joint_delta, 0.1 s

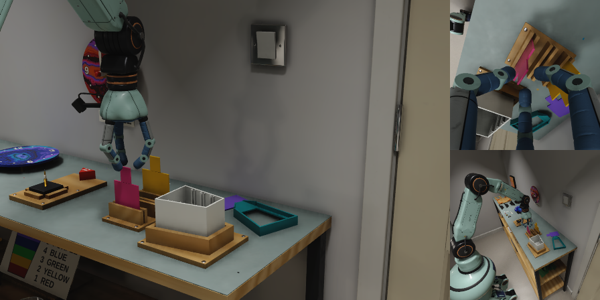R joints -5 23 101 -1 49 15, 479 45 133, 0 0 -100, 99 -17 0, 28, tips 0 -22 146, 19 11 147, -19 11 147. Torso joints 276. Base. Camera -447 -603 472, 87 40 -27, 42 -91 -1

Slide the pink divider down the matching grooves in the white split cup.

R500512508500480501491t500504501i495497500m505497500
